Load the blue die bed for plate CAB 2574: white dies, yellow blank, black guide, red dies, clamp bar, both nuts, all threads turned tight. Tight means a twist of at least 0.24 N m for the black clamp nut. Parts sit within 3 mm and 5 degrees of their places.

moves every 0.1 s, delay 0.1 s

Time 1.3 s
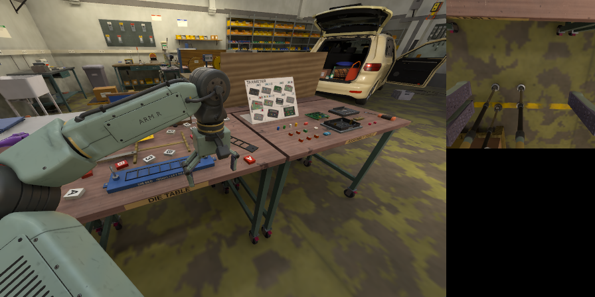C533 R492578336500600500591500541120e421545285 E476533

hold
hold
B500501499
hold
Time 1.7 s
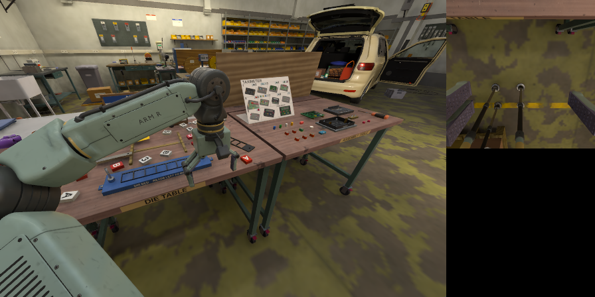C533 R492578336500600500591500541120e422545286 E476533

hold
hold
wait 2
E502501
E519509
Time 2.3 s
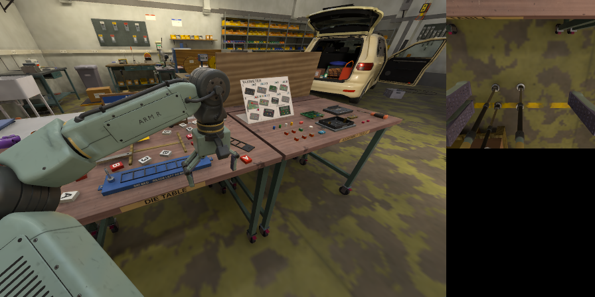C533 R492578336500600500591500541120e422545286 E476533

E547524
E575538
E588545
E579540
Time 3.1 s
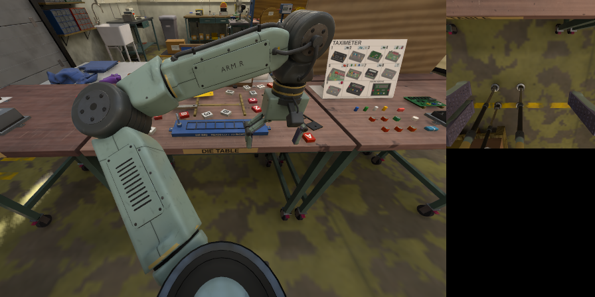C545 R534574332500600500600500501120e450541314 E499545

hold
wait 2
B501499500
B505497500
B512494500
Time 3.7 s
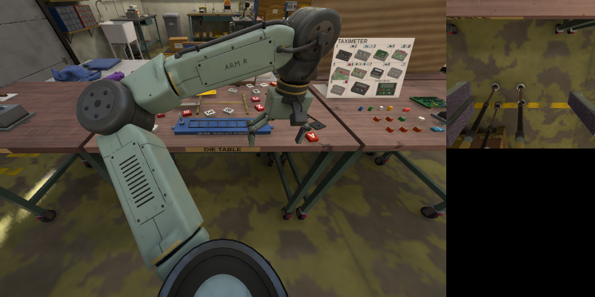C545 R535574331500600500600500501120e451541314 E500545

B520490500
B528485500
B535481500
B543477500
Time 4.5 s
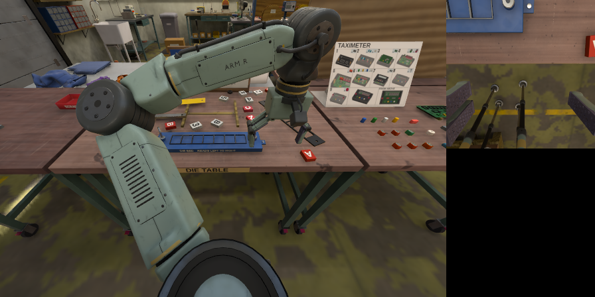C545 R535574331500600500600500501120e449541311 E500545

B564466500
B565466500
B566465500
B566465499
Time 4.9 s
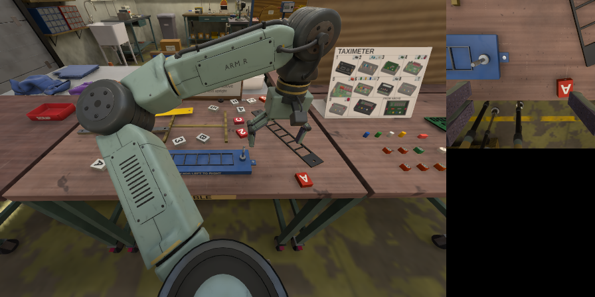C545 R535574331500600500600500501120e449541311 E500545

B566465500
B563467500
B560469500
B556471500
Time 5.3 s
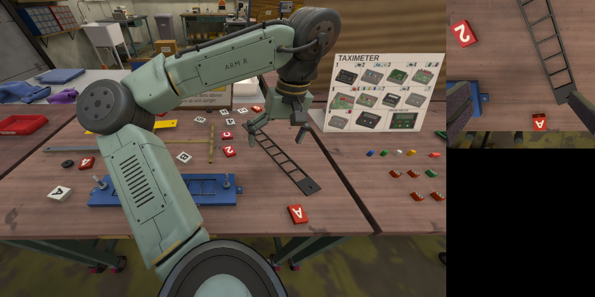C545 R535574331500600500600500501120e449541311 E500545

B551473500
B545476500
B539480500
B533483500
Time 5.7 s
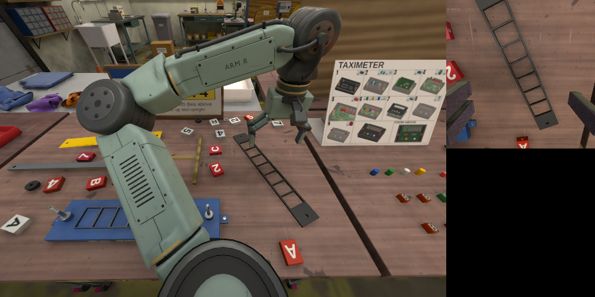C545 R535574331500600500600500501120e450541312 E500545

B525487500
B517491500
B509495500
hold
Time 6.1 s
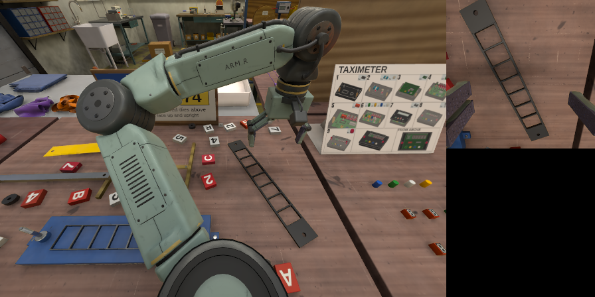C545 R535574331500600500600500501120e450541314 E500545

hold
hold
hold
hold
hold
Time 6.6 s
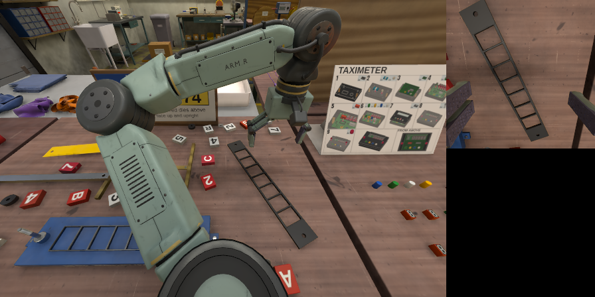C545 R535574331500600500600500501120e451541314 E500545

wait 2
R501500503500500500460
R501500507500499500460
R503500518500498500460
R506500530500497500460
R509500545500494500460
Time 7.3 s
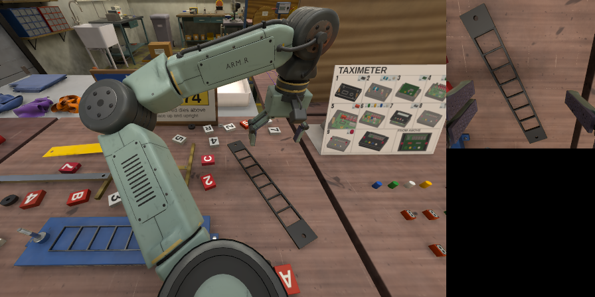C545 R536574335500600500600500502111e452541315 E500545

R512500557500492500461e525499515
R513500563501490500500e530498516
R513500564501489500500e534499516
R513500565501488500500e538501517
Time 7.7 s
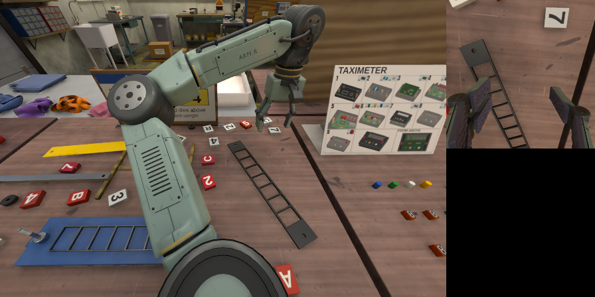C545 R540574356500600499599500512075e462541321 E500545

R513502567501488500500e543503517
R513509565502489500500e544507517
R512518562502491500500e544512516
R511529553502493500500
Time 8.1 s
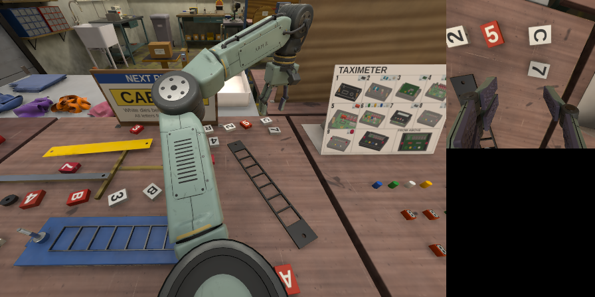C545 R545575382500600498596500528064e479543328 E500545

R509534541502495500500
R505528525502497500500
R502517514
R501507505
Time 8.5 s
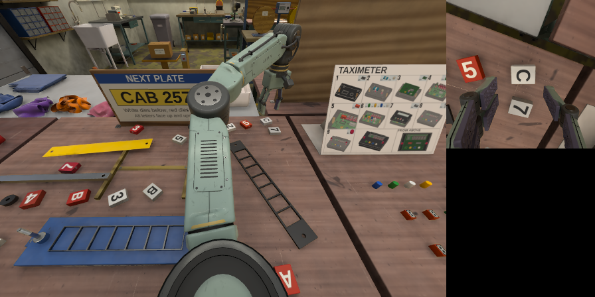C545 R548587399500600499594501535064e492550334 E500545

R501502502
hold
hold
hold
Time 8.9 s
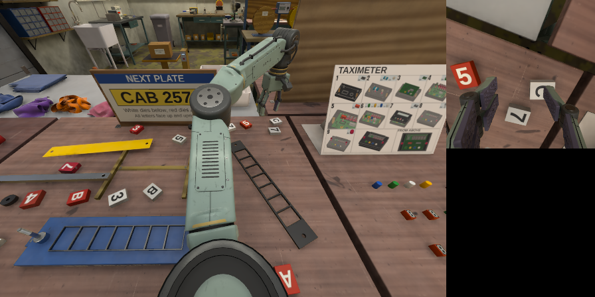C545 R549589401500600500594500535064e492551334 E500545

R500493500
R501487500
R507486499
R516491498
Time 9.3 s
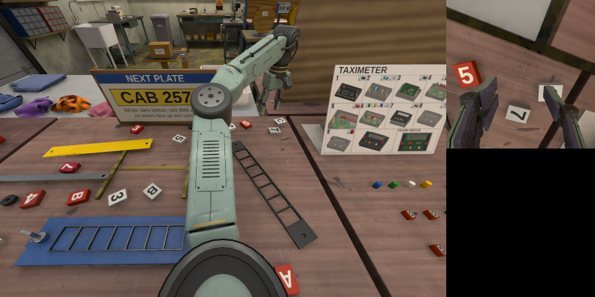C545 R549587401500600500594500535064e493550334 E500545

R527499497500499500500
R534506497e529500501
R529512497
R518512498
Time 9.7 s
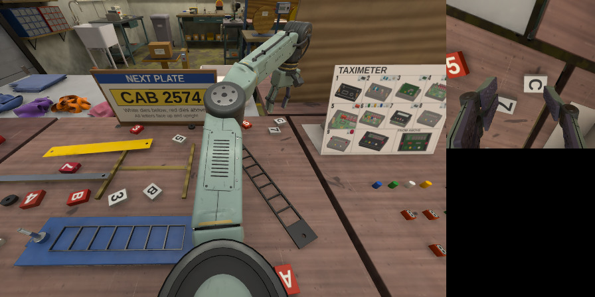C545 R558586400500600500593500536064e502550334 E500545

R508509499
hold
hold
hold
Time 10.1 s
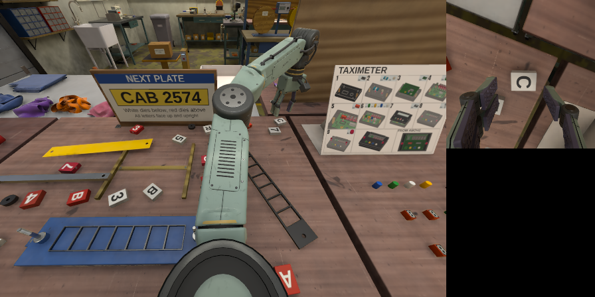C545 R563589399500600500593500536064e505551334 E500545

hold
R501505500
R502511500
R503516500
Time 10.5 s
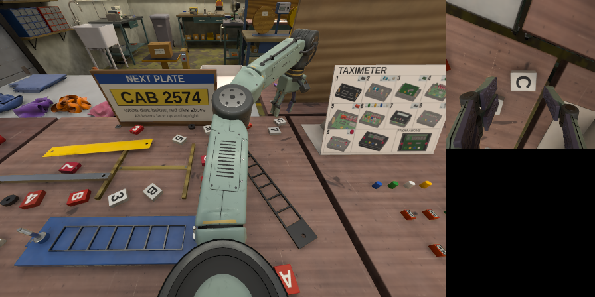C545 R563590399500600500593500536064e505551334 E500545

R504517499
R503516499500501500500
R502513500
R500511500
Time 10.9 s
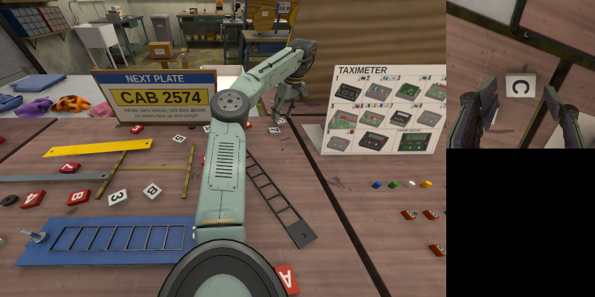C545 R565597399500600500593500535064e503555335 E500545

R500509500500500500471
R500506500
R500503500
hold
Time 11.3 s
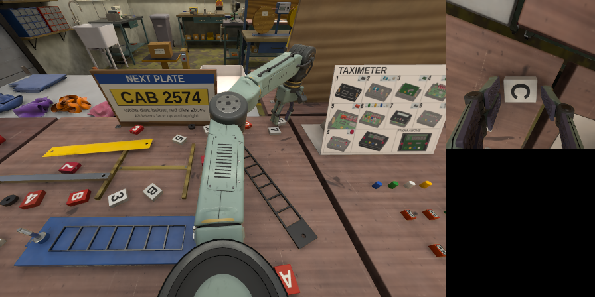C545 R565600399500600500594500535053e503557336 E500545

hold
hold
R500494500
R499486500
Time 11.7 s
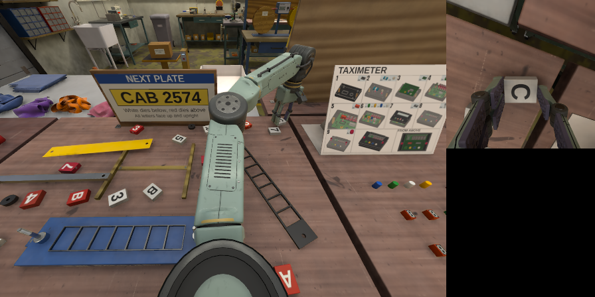C545 R565600399500600500594500535046e502557336 E500545

R497474498500499500500e503485495
R492467495e498481494
R480474488500497500500e477484495
R467487481500495500500e454490496
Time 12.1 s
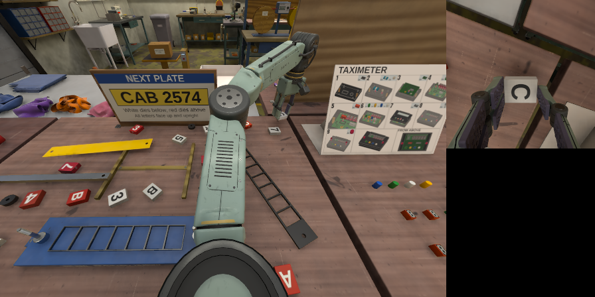C545 R562590398500600500593500536046e503552335 E500545

R453497473499492500500e435494492
R444498467499490500500e428494486
R439500464499486500500e427495479
R440500464499484500500e432495473
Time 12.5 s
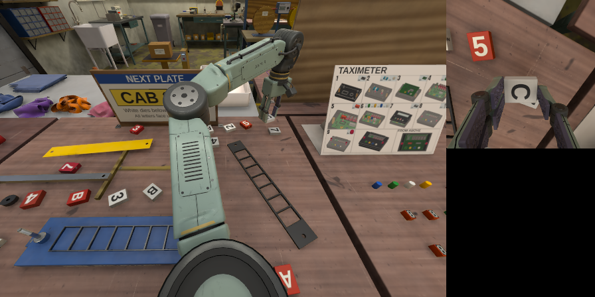C545 R543588387500600501588500547046e479548331 E500545

R440500464499481500500e437494468
R440499464499480500500e441495464
R438500463498479500500e444496459
R439500464498479500500e448498456
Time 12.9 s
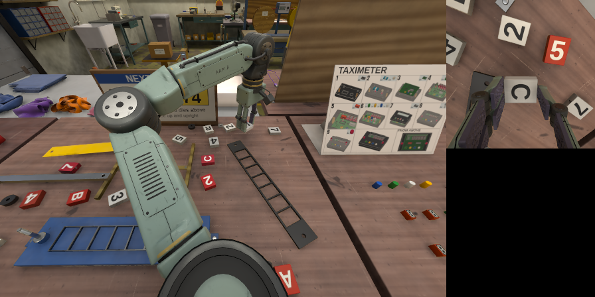C545 R519588372500600501573499569046e453546318 E500545

R438500464499479500500e451499451
R438499463499479500500e455499447
R439500463499479500500e459501444
R440500464499479500500e465502443
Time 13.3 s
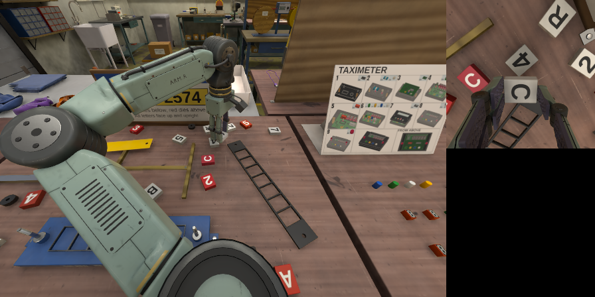C545 R494588357500600501550499587046e432545298 E500545

R439500464499479500500e469503440
R439500463499479500500
R439499463499480500500
R438500464499482501500
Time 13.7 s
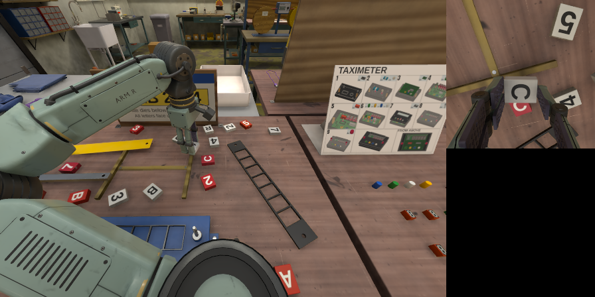C545 R470588342501600500523500597046e419547274 E500545

R440500465500485501500e489508442
R443500466500488500500e493509445
R451499470500491500500e498504452
R461500477499494500500e504493461
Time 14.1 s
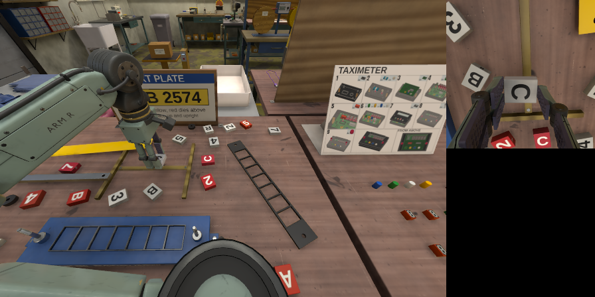C545 R446588328501600501503499600046e414551250 E500545

R475503486499496501500e505491475
R487504493e502497488
R495504498e500501496
hold
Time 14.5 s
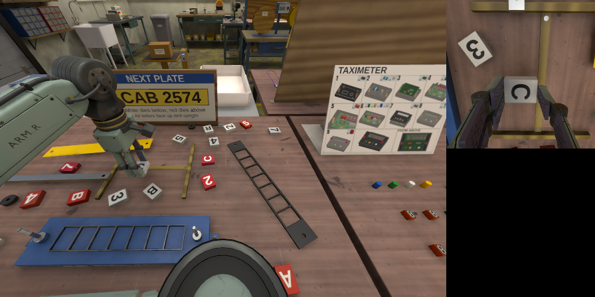C545 R437590323500600500499500600046e415550238 E500545

hold
hold
B499501500
B493504500
B483511500
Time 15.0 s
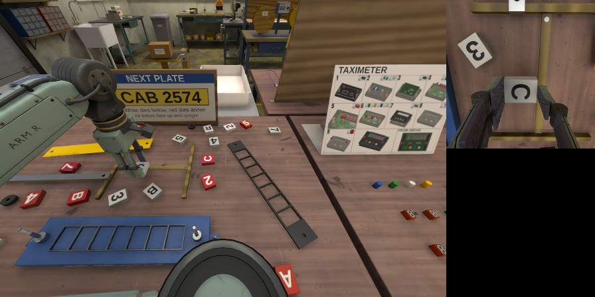C545 R437590323500600500499500600046e415550238 E500545

B470519500
R499498498 B460526500
B452531499
B446534499
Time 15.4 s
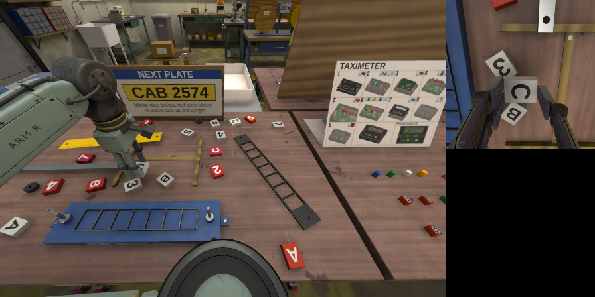C545 R437590323500600500499500600046e416550240 E500545

B445535500
B446534500
B452531500
B461525499
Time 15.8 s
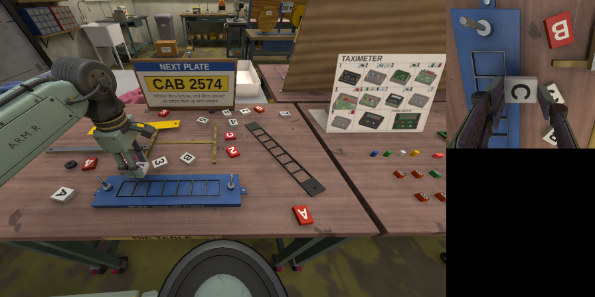C545 R437590323500600500499500600046e417550241 E500545

B472518500
B483511500
hold
hold
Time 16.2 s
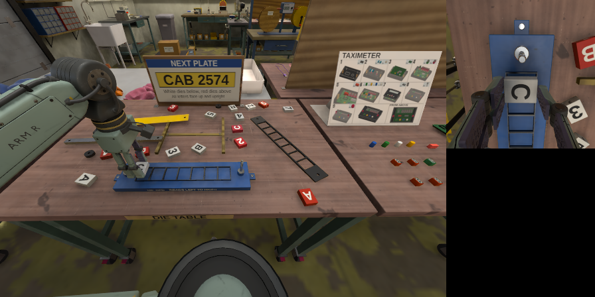C545 R437590323500600500499500600046e415550239 E500545

hold
hold
hold
hold
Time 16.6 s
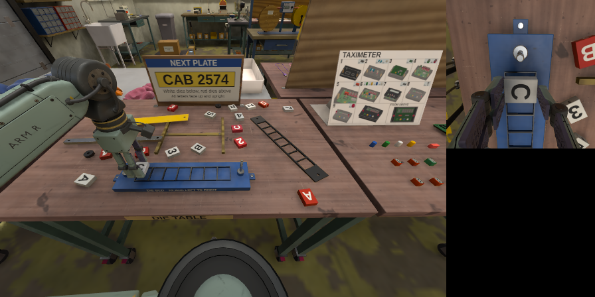C545 R437590323500600500499500600046e415550238 E500545

hold
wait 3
R500503500
R501506500
R501508500
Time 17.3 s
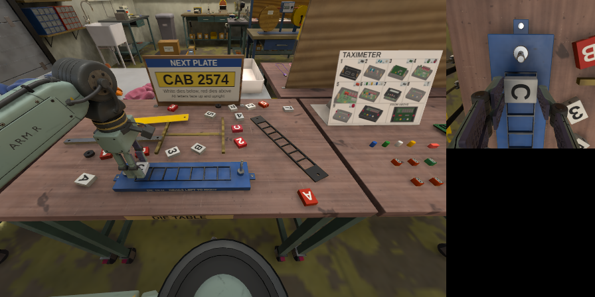C545 R437591323500600500499500600046e415550238 E500545

R501507500
R500507500
R500506500
R500504500
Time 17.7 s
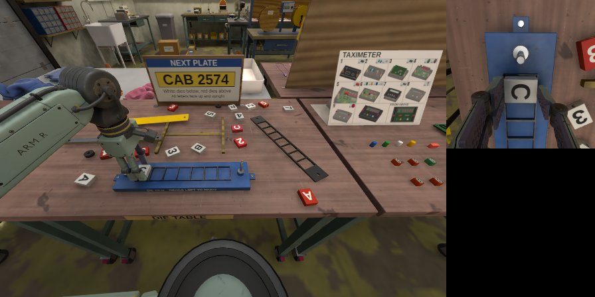C545 R437594323500600500499500600046e414552238 E500545

R500503500
hold
hold
hold
R500501499500500500510
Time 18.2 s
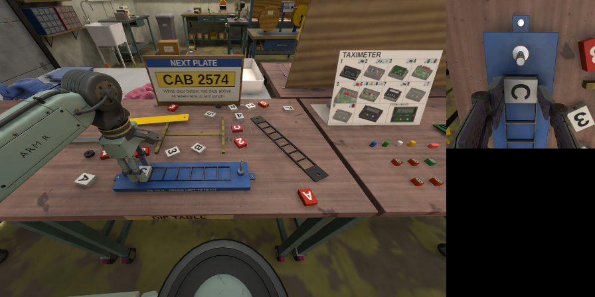C545 R437595323500600500499500600046e414553238 E500545

hold
hold
hold
hold
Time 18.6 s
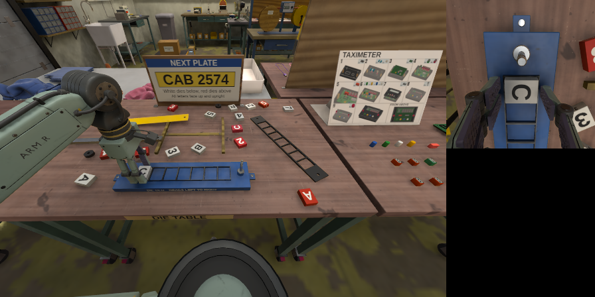C545 R437595323500600500499500600056e414553238 E500545

hold
R500496500500500500508
R500491500
R499479500500502500500
R497464500500507500500e505485504
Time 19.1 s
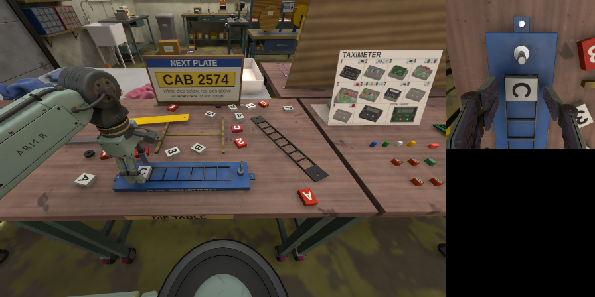C545 R437593323500600500499500600064e414552238 E500545

R490459500500517500500e504488505
R481467499500530500500e504489501
R469482499500541500500e500499499
R459493498500546500500e497508497
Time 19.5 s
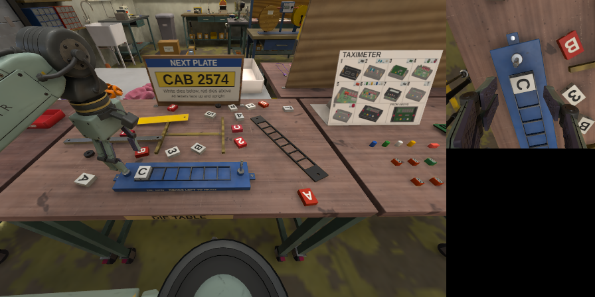C545 R432578323500600500529500596064e416548239 E500545

R451499497500548500500e497509496
R445501496499549500500e497510499
R443503496499551501500e498506499
R446509497500551501500e502496497
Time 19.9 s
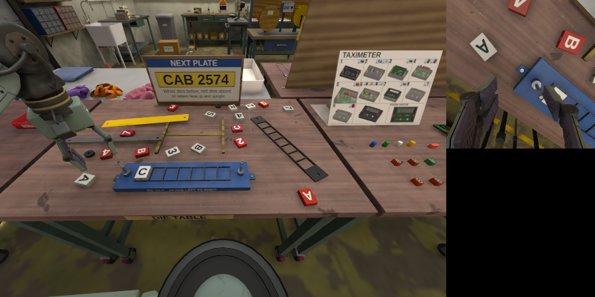C545 R411577321501600500582499557064e415551238 E500545

R452518497500549501500e504491494
R461530496500546501500e500503494
R473534498500538501500e496514495
R485528499500525500500e495516498
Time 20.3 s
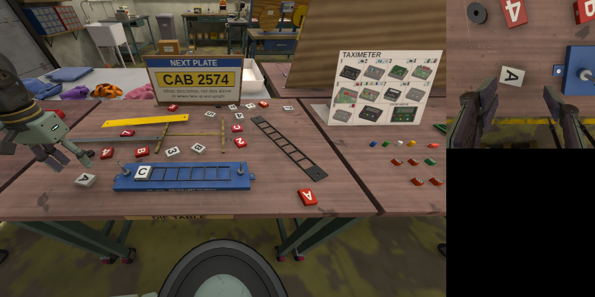C545 R394586320501600499600499493064e415550237 E500545

R494515500500513501500e498508497
hold
hold
R500500500
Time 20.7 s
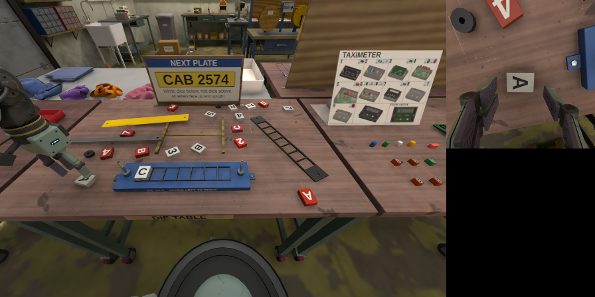C545 R391592320500600499597500476064e414555236 E500545

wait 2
R500506500
R500511500
R499515500
R499515500
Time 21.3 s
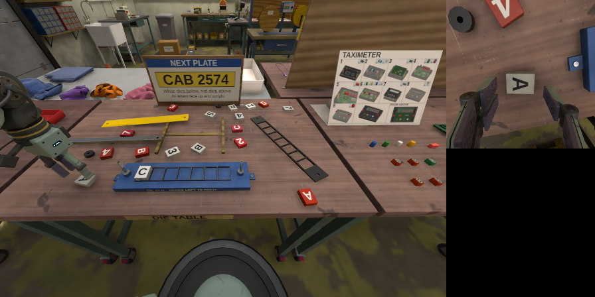C545 R391594320500600500597500477064e413556236 E500545

R500513500
R500509500500500500471
R500505500
R500503500
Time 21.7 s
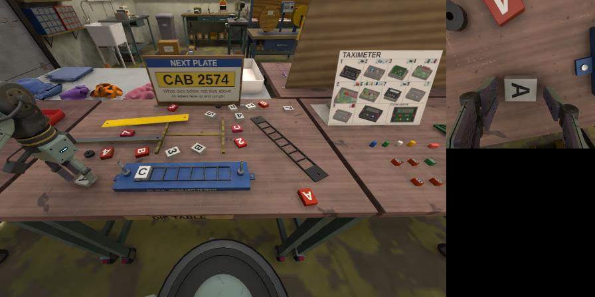C545 R391599320500600499597500477063e413559235 E500545

hold
hold
hold
hold
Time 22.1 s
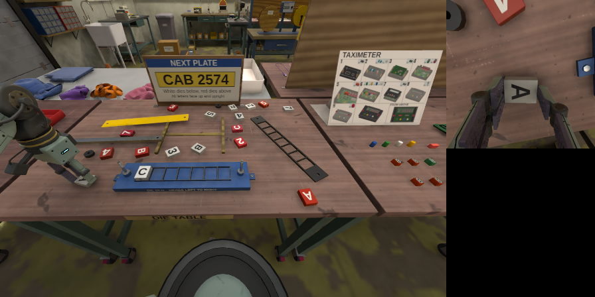C545 R391600320500600499597500477046e413559235 E500545

hold
R500494500
R500486500500499500500
R503468500501496500500e505481502
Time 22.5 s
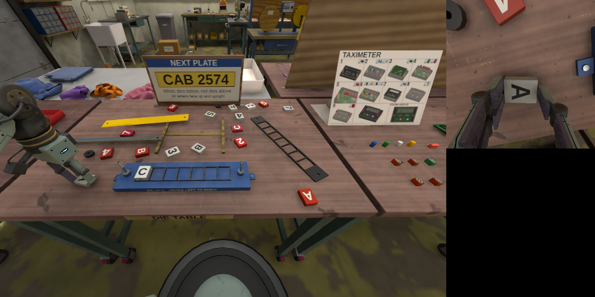C545 R391599320500600499597500477046e413559235 E500545

R508453500500489500500e508472505
R520443501500476500500e511464505
R533445502500464500500e511468505
R546462503500457500500e507482503
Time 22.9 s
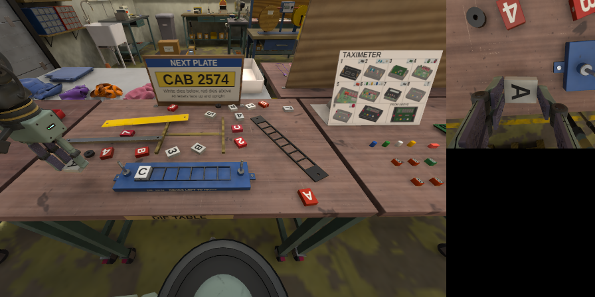C545 R396580320500600500600500500046e415549236 E500545

R556476503500453499500e503493503
R559490503500454499500e501497502
R560497503500453499500e500498504
R560509503500453499500e499500504
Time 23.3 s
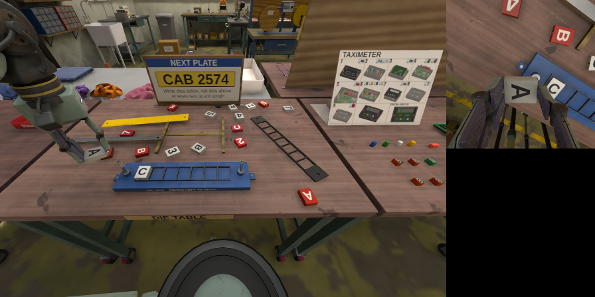C545 R418571321499600500580500560046e418543237 E500545

R559519503500453499500e499501504
R552530503500455499500e498503504
R544539502500457499500e497506504
R531538502501465499500e496508502
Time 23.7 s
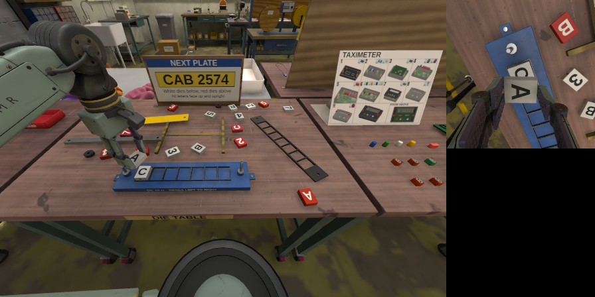C545 R441580322499600500527501596046e418543239 E500545

R519528501501477499500
R508514500500489499500
R503506500500496499500
R501501500500499500500
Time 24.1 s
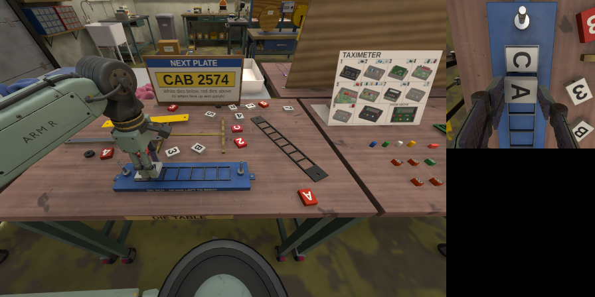C545 R447590323500600500499500600046e417545239 E500545

hold
hold
hold
R500503501
R500506501
